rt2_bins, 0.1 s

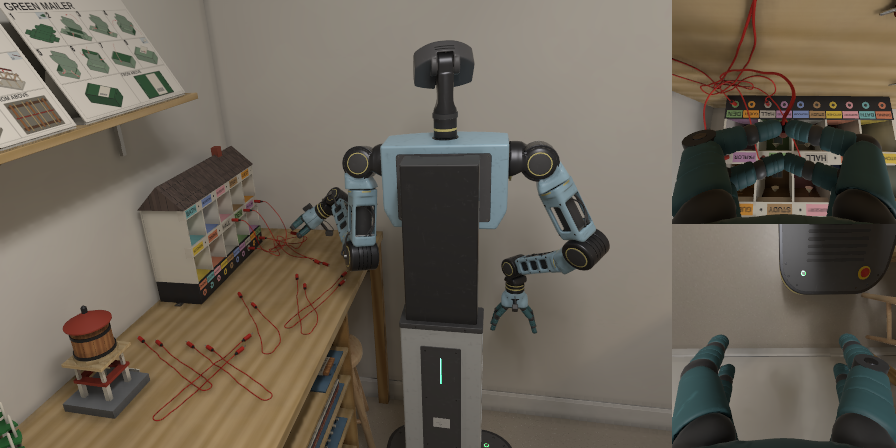R 265 -200 658, 0 0 -100, 0 100 0, 112, tips 19 -66 131, 19 66 131, -19 66 131, -19 -66 131. L 295 562 964, 0 82 -57, -100 0 0, 2, tips 19 8 109, 19 -10 109, -19 -5 108, -19 6 108. Base. Camera -1376 -122 1681, 89 28 -36, 27 -96 -8

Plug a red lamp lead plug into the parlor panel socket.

0 128 128 128 128 128 128 0 128 128 128 128 128 128 128 128 128 128 128 128 128 131 115 120 129 126 255 128 128 128 128 128 128 128 128 128 128 128 128 128 128 128
